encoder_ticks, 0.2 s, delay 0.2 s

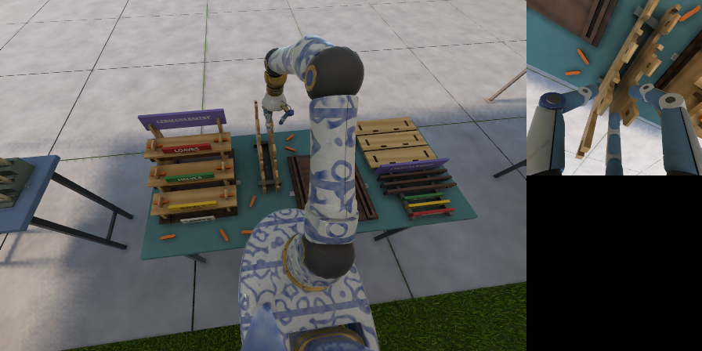R joints 6 41 14 82 -11 59 -80, 594 30 246, -1 0 -100, 0 100 0, 48, tips 0 -33 147, 27 16 146, -27 16 147. Torso joints 591. Base. Head -7 60. Camera 3 143 849, 49 -6 -87, -12 -99 0
2117,2513,2210,2978,1926,2720,1140,48,0,-33,147,27,16,146,-27,16,147,591,0,0,2048,1969,2734

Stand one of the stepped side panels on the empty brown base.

2107,2531,2208,2981,1923,2698,1151,50,0,-33,147,29,17,147,-28,17,147,591,0,0,2048,1968,2734
